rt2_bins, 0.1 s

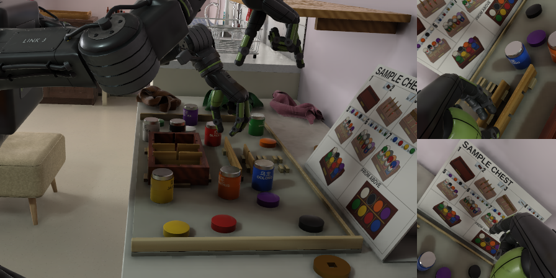R 580 -182 1072, 0 0 -100, 100 0 0, 72, tips 15 -12 123, 15 105 124, 6 43 75, -10 40 66, -21 39 60. L 544 14 875, -2 0 -100, -87 49 1, 17, tips 15 -31 124, 24 -63 125, 6 -62 125, -10 -39 66, -22 -39 59. Base. Camera 347 -1031 1208, 14 94 -32, 99 -12 6

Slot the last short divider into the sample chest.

0 128 128 128 128 128 128 64 128 128 128 128 128 128 128 128 128 128 128 128 128 128 128 137 130 129 128 128 152 211 128 128 128 128 128 128 128 128 128 128 128 128 128 128 128 128 128 128
